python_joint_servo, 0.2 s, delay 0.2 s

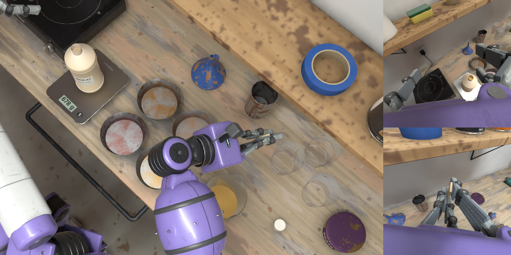R joints 144 102 -83 130 -124 92 91, 603 -344 1251, 80 -42 -43, -52 -84 -16, 2. L joints 56 91 39 119 -81 90 24, 506 287 1311, 77 -36 -53, -42 -91 0, 128. Torso joints 369. Camera 261 -382 2148, 26 18 -95, 68 -73 4
right.servo_j([2.514, 1.784, -1.447, 2.272, -2.166, 1.606, 1.593])
right.gripper.move(0.002)
left.servo_j([0.975, 1.582, 0.685, 2.080, -1.421, 1.571, 0.417])
left.gripper.move(0.128)
torso.move(0.369)

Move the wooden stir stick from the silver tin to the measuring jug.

right.servo_j([2.571, 1.861, -1.355, 2.303, -1.924, 1.853, 1.464])
right.gripper.move(0.000)
left.servo_j([0.975, 1.583, 0.683, 2.079, -1.422, 1.570, 0.418])
